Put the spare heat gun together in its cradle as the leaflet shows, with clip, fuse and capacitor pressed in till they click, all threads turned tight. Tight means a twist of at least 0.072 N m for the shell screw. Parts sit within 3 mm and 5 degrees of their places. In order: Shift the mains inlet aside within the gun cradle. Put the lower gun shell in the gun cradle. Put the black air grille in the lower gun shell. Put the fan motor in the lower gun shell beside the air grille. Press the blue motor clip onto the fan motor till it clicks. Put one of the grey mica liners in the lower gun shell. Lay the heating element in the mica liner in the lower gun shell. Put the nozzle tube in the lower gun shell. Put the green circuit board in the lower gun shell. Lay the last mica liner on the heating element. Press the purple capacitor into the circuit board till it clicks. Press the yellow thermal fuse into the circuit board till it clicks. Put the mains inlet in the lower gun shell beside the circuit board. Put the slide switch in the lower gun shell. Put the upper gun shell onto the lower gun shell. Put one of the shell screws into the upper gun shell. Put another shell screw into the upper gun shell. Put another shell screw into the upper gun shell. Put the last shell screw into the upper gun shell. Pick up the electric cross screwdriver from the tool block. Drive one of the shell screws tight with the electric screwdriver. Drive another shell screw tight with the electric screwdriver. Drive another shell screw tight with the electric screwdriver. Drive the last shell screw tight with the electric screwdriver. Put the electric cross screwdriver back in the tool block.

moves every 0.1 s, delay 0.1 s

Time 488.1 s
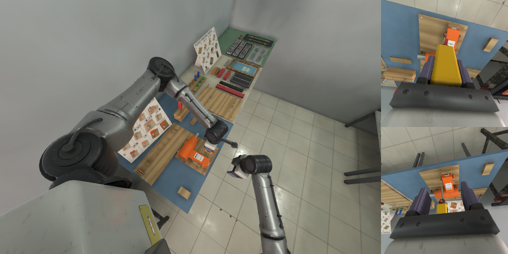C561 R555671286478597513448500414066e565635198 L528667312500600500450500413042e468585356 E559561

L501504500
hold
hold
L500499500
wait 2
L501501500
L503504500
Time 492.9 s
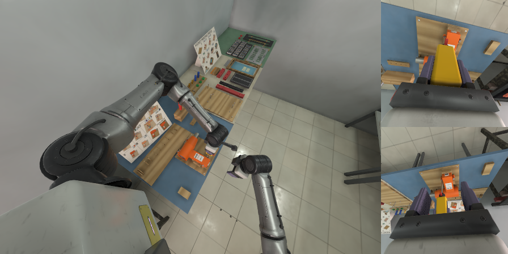C561 R555671286478597513448500414066e565635198 L529674312499600500450499413042e471590355 E559561

hold
L499505500
hold
hold
hold
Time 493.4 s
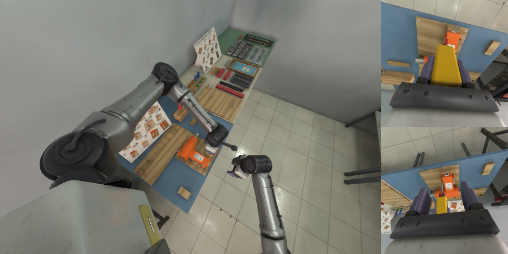C561 R555671286478597513448500414066e565635198 L529674312499600499450499413042e471590355 E559561

hold
hold
hold
hold
hold
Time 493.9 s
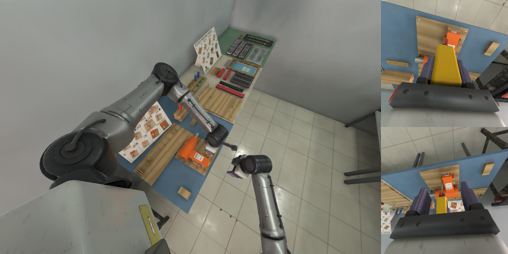C561 R555671286478597513448500414066e565635198 L529674312499600500452499412042e471590355 E559561

hold
hold
hold
L499504500
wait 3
L499505500
hold
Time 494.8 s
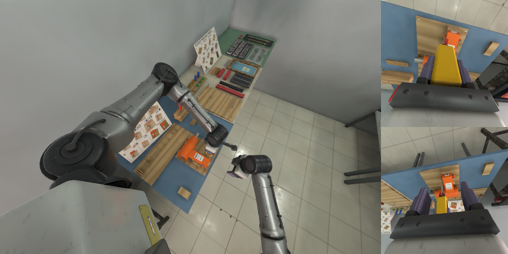C561 R555671286478597513448500414066e565635198 L529674312499600499452499412042e471590355 E559561

hold
L499504500501500499500
L499503500501498499500
L499501500500497499500
L500500501
L500498501500499500500
L500496500
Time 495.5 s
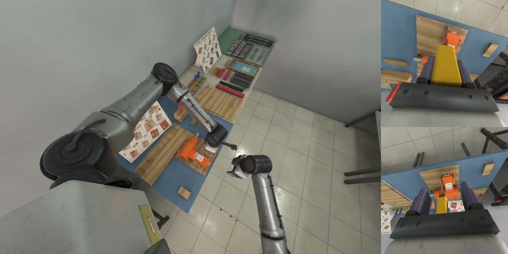C561 R555671286478597513448500414066e565635198 L529674312500600499454499411042e470590355 E559561

L500493500
L500491500
L499486498
L496482493
L489488482500502500500
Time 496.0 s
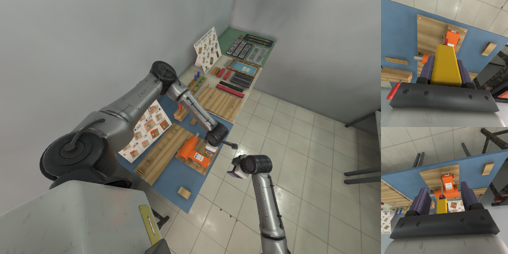C561 R555671286478597513448500414066e565635198 L529670311500600499455500411042e469588356 E559561

L483497473500503499500
L483502472500503500500
L487503478500502500500
L492505487500502500500
L495507494
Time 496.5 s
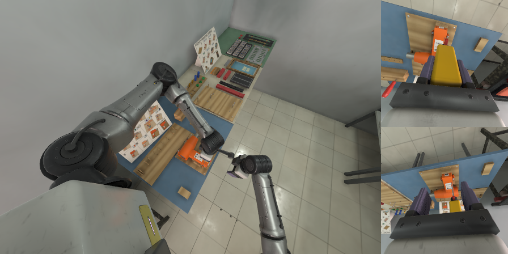C561 R555671286478597513448500414066e565635198 L522668299501600500451500413042e470590355 E559561

L498506498e503501499
L500504500
hold
hold
hold
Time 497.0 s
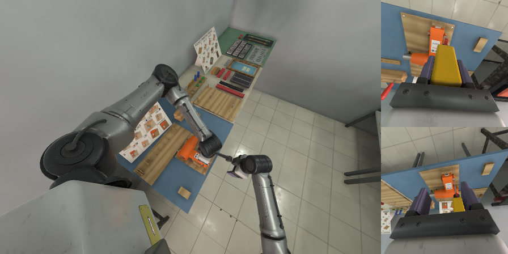C561 R555671286478597513448500414066e565635198 L520670298501600500450500413042e471591354 E559561

L500500500
L500502499
L500503499
L500502500
L500502500
L500502500
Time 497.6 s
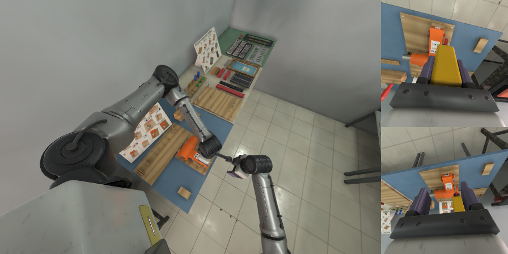C561 R555671286478597513448500414066e565635198 L520672297501600500450500413042e471592354 E559561

L500501500
L500501500
L500502500
L500503500
L500504500
hold
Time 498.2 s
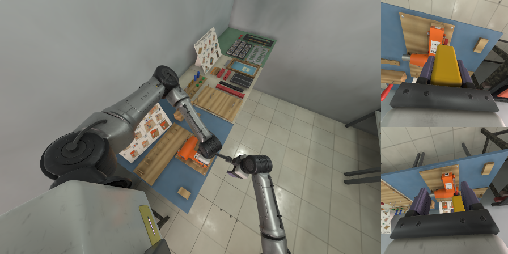C561 R555671286478597513448500414066e565635198 L520672298500600500450500413042e471593354 E559561

hold
hold
hold
hold
hold
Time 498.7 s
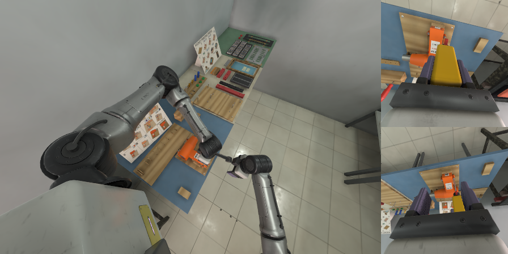C561 R555671286478597513448500414066e565635198 L520672298500600500450500413042e471593354 E559561

hold
hold
hold
hold
hold
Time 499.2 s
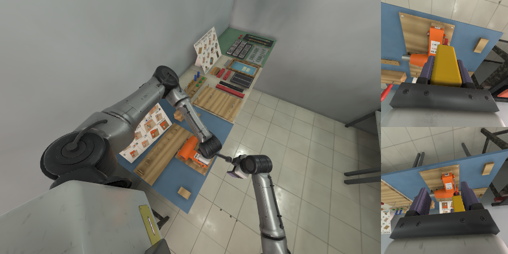C561 R555671286478597513448500414066e565635198 L520673298500600500450500413042e471593354 E559561

hold
hold
L500504500
hold
hold
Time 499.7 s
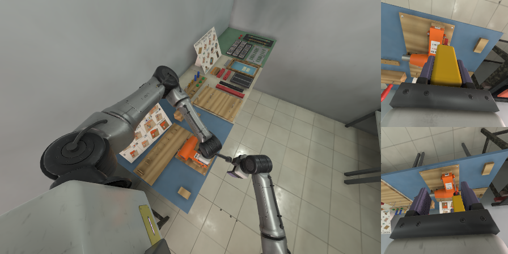C561 R555671286478597513448500414066e565635198 L520673298500600500450500413042e472593354 E559561

L499503500
hold
hold
L500504500
hold
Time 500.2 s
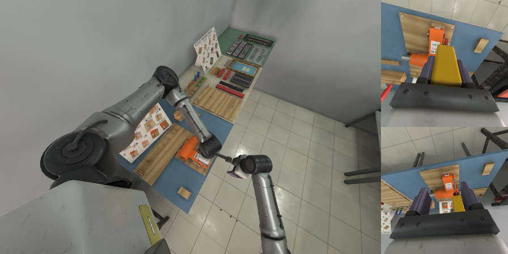C561 R555671286478597513448500414066e565635198 L520673298500600500450500413042e471593354 E559561

hold
hold
hold
hold
hold
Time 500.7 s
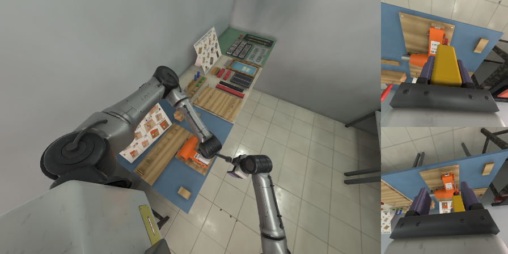C561 R555671286478597513448500414066e565635198 L520673298500600500450500413042e471593354 E559561

hold
hold
hold
L499504500
hold
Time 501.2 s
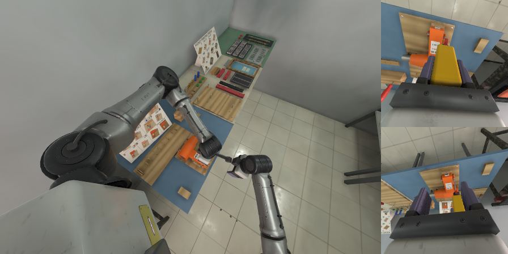C561 R555671286478597513448500414066e565635198 L520673298500600500450500413042e471593354 E559561

hold
hold
hold
hold
hold
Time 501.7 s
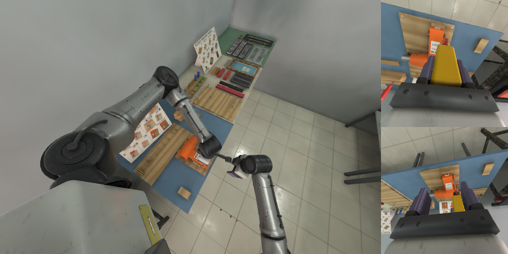C561 R555671286478597513448500414066e565635198 L520673298500600500450500413042e471593354 E559561

hold
L500504500
hold
hold
hold
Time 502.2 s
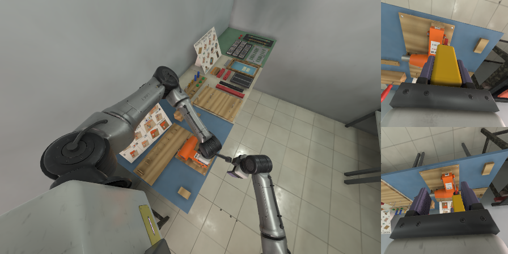C561 R555671286478597513448500414066e565635198 L520674298500600500450500413042e471593354 E559561

hold
hold
hold
hold
hold
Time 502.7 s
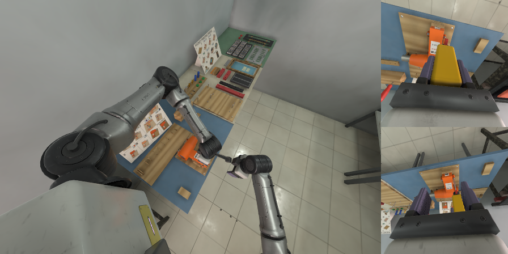C561 R555671286478597513448500414066e565635198 L520674298500600500450500413042e471593354 E559561

hold
L499504500
hold
hold
hold
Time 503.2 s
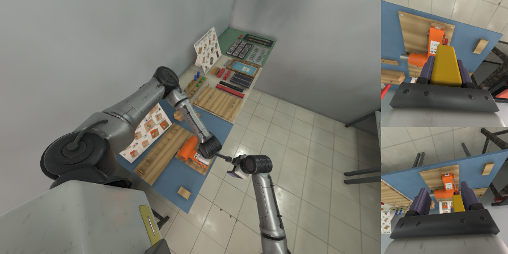C561 R555671286478597513448500414066e565635198 L520674297500600500452500412042e471593354 E559561

L500503500500501499500
L500501500500499499500
L500500500500498499500
L500499500500498499500
L500497500
L501495500500499500500
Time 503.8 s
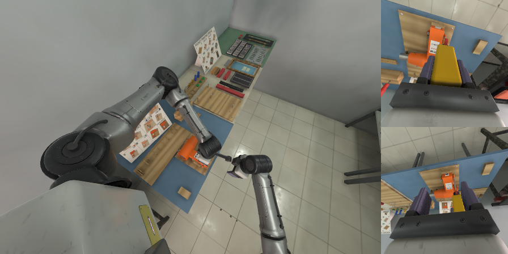C561 R555671286478597513448500414066e565635198 L520673297501600499454500411042e471594354 E559561

L501492500
L500490500
L499483501
L496477503
L482479511501501500500
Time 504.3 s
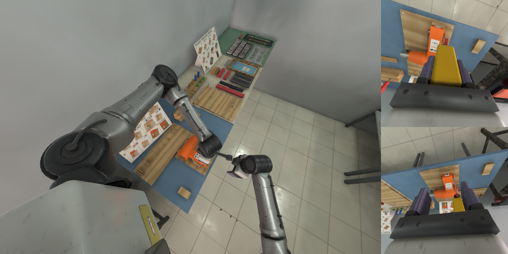C561 R555671286478597513448500414066e565635198 L520669297501600499455500411042e470591355 E559561

L470485518
Re508492499 L477493514
Re516485499 L492498505
Re519481499
Re518481500 L501499499
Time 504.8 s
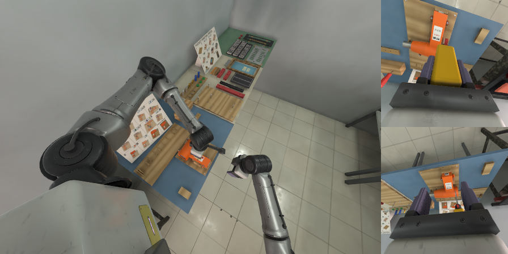C561 R555671286478597513448500414066e569632198 L511662303501600500454501411042e458586358 E559561

R495503503501499502500e511487502 L491498505500501500500
R487511508503499505500e498500504 L475497515
R476519515505500508500 L461497523500501500500
R466527520506500511500 L456499526500501500500
R463529522507500512500 L457502526500501500500
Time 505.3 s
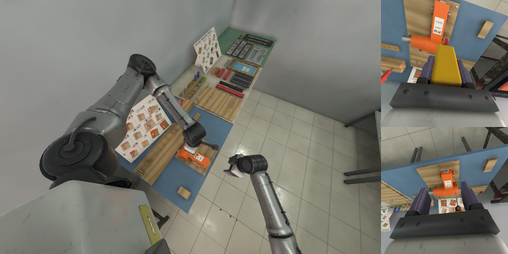C561 R550676289472594517449500414066e571629200 L501662308501600500453501412042e446584360 E559561

R462530523508500512500 L459504527500502500500
R461530523508500512500 L462506523
R462530523508500512500 L470509517
R464529522508500512500 L480512510
R466528521507500511500 L491513504
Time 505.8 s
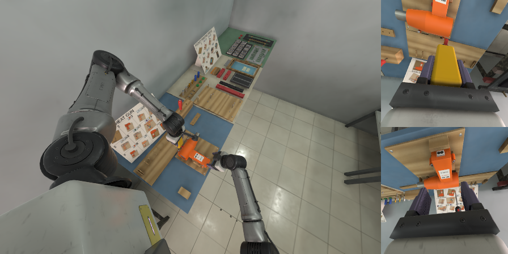C561 R529692301451582529449500414066e554640208 L480665321501600500451500413042e418580357 E559561

R471525517506500509500 L498511501
R480522512504500506500e479501516 L501507501
R489521507503501504500e486499515 L501504500e505499502
R496521504
R498520501
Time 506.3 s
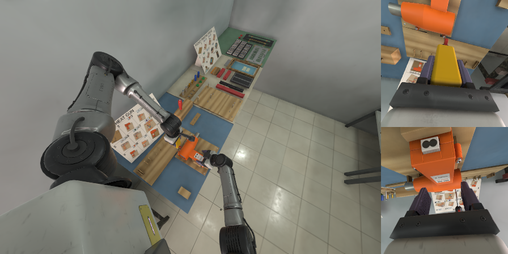C561 R516705309439571536449500414066e539642217 L478670322501600500451500413042e418581357 E559561

R499517501
R500513500
R500509500
R500505500
hold
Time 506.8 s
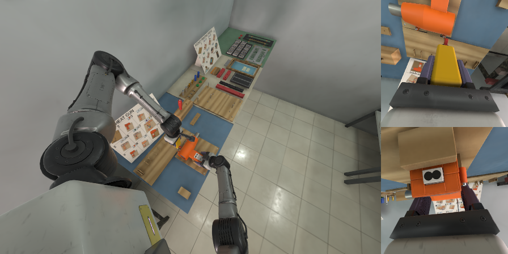C561 R515714309439570536449500414066e533640223 L478670322501600500451501413042e418580357 E559561

hold
R500500500500500500480
hold
hold
hold
hold
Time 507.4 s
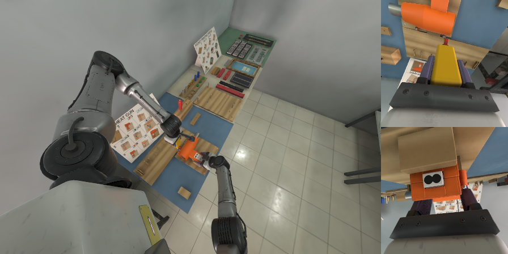C561 R515714309439570536449500414057e533640223 L478670322501600500451501413042e418580357 E559561

hold
L499499499
hold
R499501499500499500492
hold
R499502499e503498502
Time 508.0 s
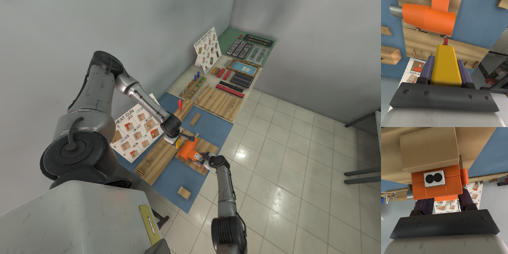C561 R515714310439570536449500414052e533640223 L478670322501600500451501413042e418580357 E559561

Re503498502
hold
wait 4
L500500500
L499502499
L498504499
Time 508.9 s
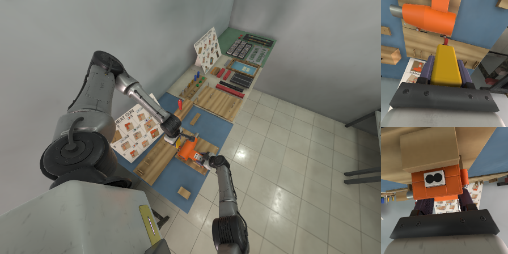C561 R515714310439570536449500414052e534639224 L478670322501600500451501413042e418580357 E559561

L498504500
L499504500
L500504500
L500504500
L500505500
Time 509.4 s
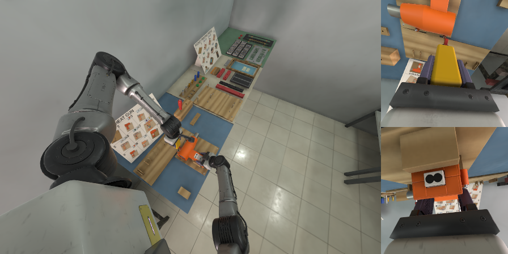C561 R515714310439570536449500414052e534639224 L478672321501600500451500413042e419581357 E559561

L499504500
hold
hold
hold
hold
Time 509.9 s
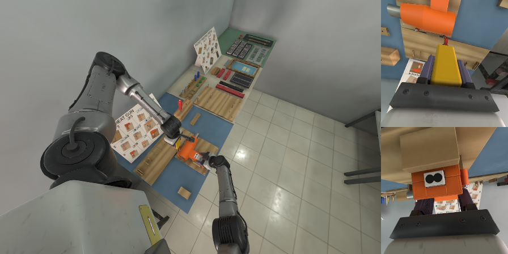C561 R515714310439570536449500414052e534639224 L478672322501600500451500413042e419581357 E559561

hold
hold
hold
hold
hold
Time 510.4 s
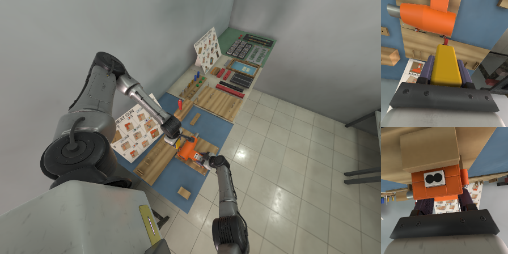C561 R515714310439570536449500414052e534639224 L478673322501600500451500413042e419581357 E559561

hold
hold
hold
L500504500
hold
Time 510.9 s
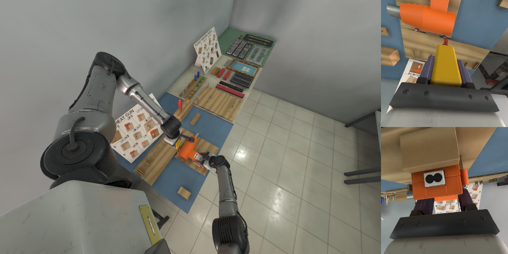C561 R515714310439570536449500414052e534639224 L478673322501600500451500413042e419581357 E559561

hold
hold
hold
hold
hold
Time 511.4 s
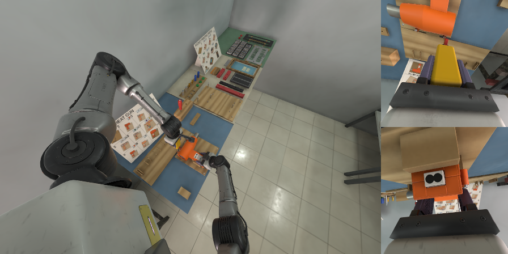C561 R515714310439570536449500414052e534639224 L478673322501600500451500413042e419581357 E559561

hold
hold
L499504499
hold
L499504500500501500500
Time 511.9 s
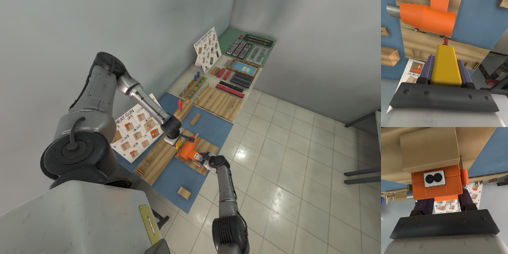C561 R515714310439570536449500414052e534639224 L478673321501600500451500413042e419582357 E559561

hold
hold
hold
hold
hold
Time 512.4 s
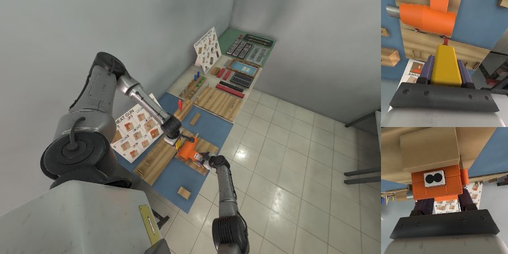C561 R515714310439570536449500414052e534639224 L478673322501600500450500413042e419582357 E559561

hold
hold
L500504499
hold
hold
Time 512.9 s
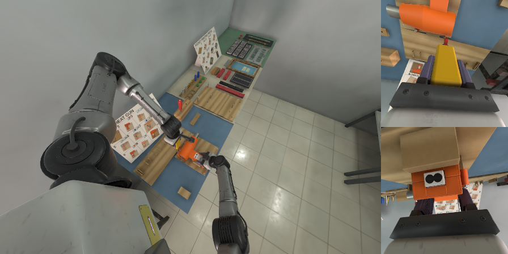C561 R515714310439570536449500414052e534639224 L478673322501600500450500413042e419582357 E559561

hold
R499502499500500500500
L499503500
hold
L499504500
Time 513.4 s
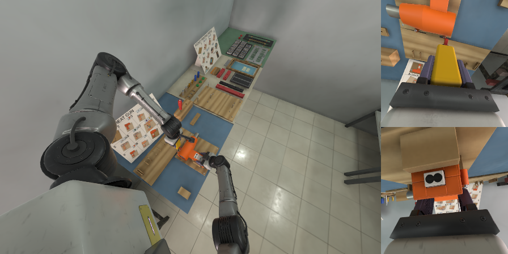C561 R515714310439570536449500414052e534639224 L478674322501600500451500413042e420582357 E559561

hold
hold
hold
hold
hold
